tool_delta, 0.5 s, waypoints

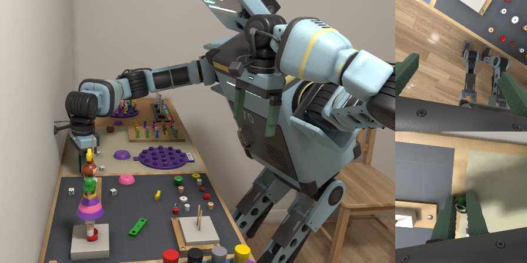R -301 561 1092, 1 100 0, -53 1 85, 15. L 153 295 876, 0 100 0, -50 0 86, 110. Base. Camera 576, 3 35 94, 100 -8 0

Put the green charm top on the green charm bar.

R467531441500500487494 L500500500 B500500500
